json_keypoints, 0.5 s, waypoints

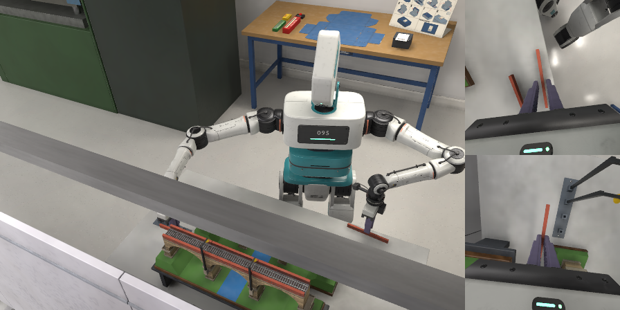R 453 -594 89, 0 -1 -100, -95 33 0, 7. L 334 208 45, 0 0 -100, -90 44 0, 21. Base. Camera 1521 -84 1444, -75 -16 -64, -15 99 -8
{"right": {"points": [453.3, -593.2, 208.9, 466.4, -598.4, 88.9, 440.4, -589.4, 88.9]}, "left": {"points": [334.1, 208.0, 164.9, 315.3, 216.7, 45.0, 352.0, 199.0, 44.9]}, "base": [0.0, 0.0, 0.000]}

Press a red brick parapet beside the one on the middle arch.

{"right": {"points": [503.0, -425.5, 285.6, 512.6, -429.5, 165.6, 493.3, -422.8, 165.6]}, "left": {"points": [334.0, 208.0, 165.0, 315.3, 216.6, 45.0, 352.0, 198.9, 45.0]}, "base": [0.0, 0.1, 0.000]}
